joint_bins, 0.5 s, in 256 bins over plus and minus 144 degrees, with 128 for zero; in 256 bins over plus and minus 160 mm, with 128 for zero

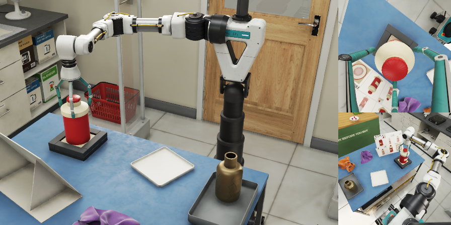R joints 80 82 -75 94 88 -94 -75, 478 -610 199, 0 0 -100, 5 100 0, 126, tips 0 -70 199, 60 35 200, -60 35 199. Torso joints 465. Base. Camera 1888 360 1140, -81 -30 -50, -35 94 0

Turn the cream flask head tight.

128 128 128 128 128 128 128 169 128 133 128 122 125 128 132 126 128 128 128 128 128
